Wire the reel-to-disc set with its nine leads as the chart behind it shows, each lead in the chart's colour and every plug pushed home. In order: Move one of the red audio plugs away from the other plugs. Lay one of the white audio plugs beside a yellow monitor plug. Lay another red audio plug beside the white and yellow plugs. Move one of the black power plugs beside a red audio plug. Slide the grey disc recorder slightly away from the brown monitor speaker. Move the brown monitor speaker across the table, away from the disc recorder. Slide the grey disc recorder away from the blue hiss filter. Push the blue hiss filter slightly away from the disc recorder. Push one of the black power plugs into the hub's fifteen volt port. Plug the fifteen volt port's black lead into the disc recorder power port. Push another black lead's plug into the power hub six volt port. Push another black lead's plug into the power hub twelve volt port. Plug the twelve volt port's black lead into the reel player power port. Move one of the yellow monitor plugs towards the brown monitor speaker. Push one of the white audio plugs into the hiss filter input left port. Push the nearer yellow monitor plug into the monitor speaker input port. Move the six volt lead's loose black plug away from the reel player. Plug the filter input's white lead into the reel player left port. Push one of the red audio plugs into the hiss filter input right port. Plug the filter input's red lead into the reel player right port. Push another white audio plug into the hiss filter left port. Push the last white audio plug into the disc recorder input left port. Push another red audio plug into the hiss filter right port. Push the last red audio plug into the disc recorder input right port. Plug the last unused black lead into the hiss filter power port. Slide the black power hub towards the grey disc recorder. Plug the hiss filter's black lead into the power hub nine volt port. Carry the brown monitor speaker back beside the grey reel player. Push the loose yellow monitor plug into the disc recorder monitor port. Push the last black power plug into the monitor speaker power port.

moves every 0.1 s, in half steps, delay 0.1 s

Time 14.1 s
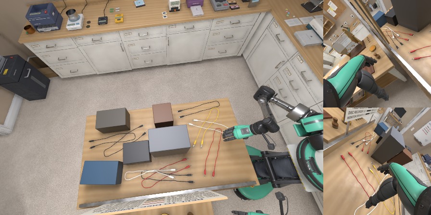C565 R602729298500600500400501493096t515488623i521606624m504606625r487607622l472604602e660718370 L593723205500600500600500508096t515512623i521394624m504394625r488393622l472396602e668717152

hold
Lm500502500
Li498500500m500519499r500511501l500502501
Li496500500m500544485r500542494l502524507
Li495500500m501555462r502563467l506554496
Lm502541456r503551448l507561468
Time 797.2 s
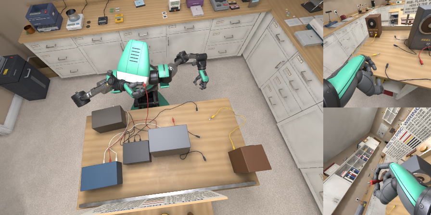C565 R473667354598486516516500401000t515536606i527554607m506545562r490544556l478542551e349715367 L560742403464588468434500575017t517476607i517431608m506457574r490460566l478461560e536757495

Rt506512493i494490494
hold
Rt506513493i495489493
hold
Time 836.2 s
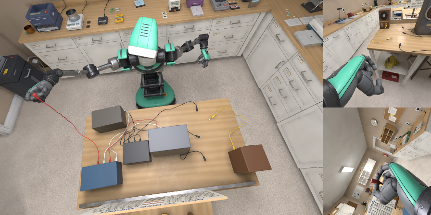C565 R348643328562469428425501434001t518534606i519556608m506546562r490544556l478542550e349723433 L572747460464587467434501575017t517476606i517430608m506457575r490460566l479461560e554771545

Rt502512494
hold
hold
hold
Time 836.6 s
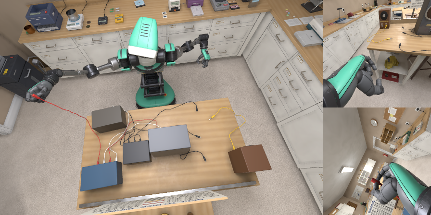C565 R348643328562469428425501434001t519535606i519556608m506546562r490544556l478542550e349723433 L572747460464587467434501575017t517476606i517430608m506457575r490460566l479461560e554771545

R456504500500506500500
R414508498500512500500
R412508499501510497500
R443506499501508497500t501513494i502488493
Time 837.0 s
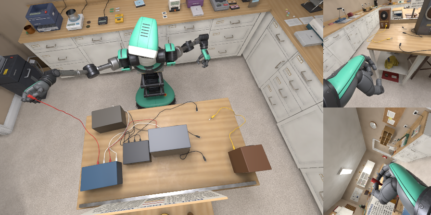C565 R339644327559469426422501437001t519535606i519556608m506546562r490544556l478542550e349722433 L572747460464587467434501575017t517476606i517430608m506457575r490460566l479461560e554771545

R476502500500504500500
Rt501511494i501489493
R500498500i498488492
Rt502512493
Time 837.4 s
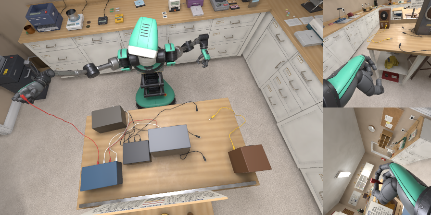C565 R331645327557469424420502440002t518534607i524556608m506546562r490544556l478542550e350720432 L572747460464587467434501575017t517476606i517430608m506457575r490460566l479461560e554771545

hold
hold
hold
hold
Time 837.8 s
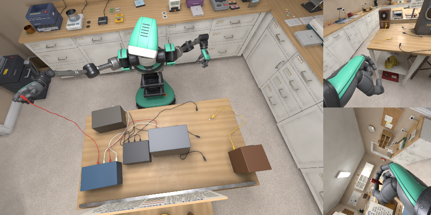C565 R331645327557469424420502440001t518534606i522556608m506546562r490544556l478542550e350720432 L572747460464587467434501575017t517476606i517430608m506457575r490460566l479461560e554771545

hold
hold
hold
hold
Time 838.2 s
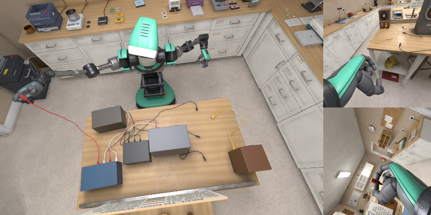C565 R331645327557469424420502440001t518534606i522556608m506546562r490544556l478542550e350720432 L572747460464587467434501575017t517476606i517430608m506457575r490460566l479461560e554771545

hold
hold
hold
Rt503512494
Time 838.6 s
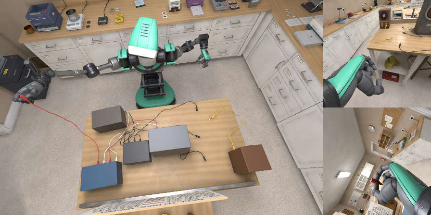C565 R331645327557469424420502440001t518534606i522556608m506546562r490544556l478542550e350720432 L572747460464587467434501575017t517476606i517430608m506457575r490460566l479461560e554771545

hold
hold
hold
hold
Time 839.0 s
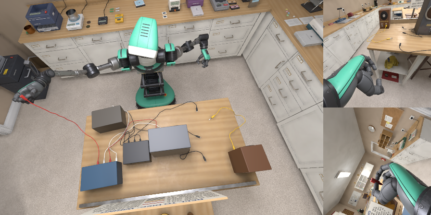C565 R331645327557469424420502440001t519534606i522556608m506546562r490544556l478542550e350720432 L572747460464587467434501575017t517476606i517430608m506457575r490460566l479461560e554771545

hold
hold
hold
hold
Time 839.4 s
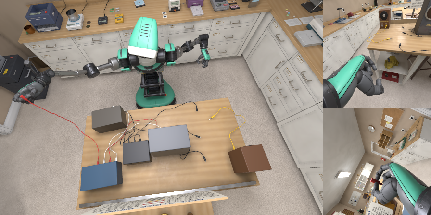C565 R331645327557469424420502440001t519535606i522556608m506546562r490544556l478542550e350720432 L572747460464587467434501575017t517476606i517430608m506457575r490460566l479461560e554771545

hold
hold
hold
hold
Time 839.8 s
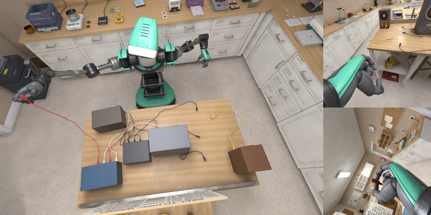C565 R331645327557469424420502440001t519535606i522556608m506546562r490544556l478542550e350720432 L572747460464587467434501575017t517476606i517430608m506457575r490460566l479461560e554771545

hold
R499500503
R498512510503502503500e481510517
R496528521508504503500
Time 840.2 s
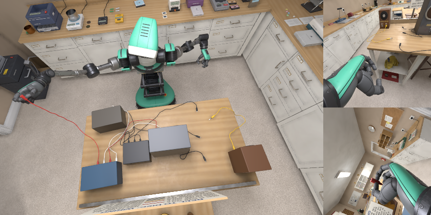C565 R331645327557469424420502440001t519535606i522556608m506546562r490544556l478542550e350720432 L572747460464587467434501575017t517476606i517430608m506457575r490460566l479461560e554771545

R493552538514506507500
R494572551517506510500t504514492i500486490
R493586558520506511500t504517491i501484488
R493588560523506512500t504519489i502482487
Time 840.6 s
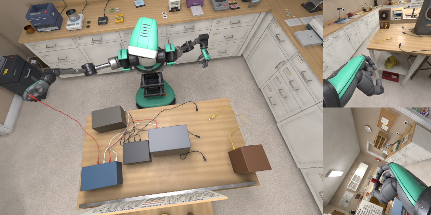C565 R330658335554480418417504444001t520535606i520556608m506546562r490544556l478542550e340729442 L572747460464587467434501575017t517476606i517430608m506457575r490460566l479461560e554771545

R493588560525508511500t503521488i504481486
R495588559525508511500t502523485i505480484
R495590559524506509500t502524484i505479483
R496590561524504509500
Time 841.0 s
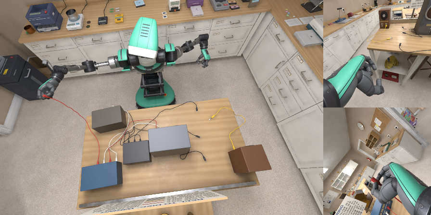C565 R329677347549498413413506451000t521535606i519556608m506546562r490544556l478542550e331738459 L572747460464587467434501575017t517476606i517430608m506457575r490460566l479461560e554771545

R498590560526504510500t502523485
R505590557526506510500
R517588554528506509500e496518565
R525588552531504511500
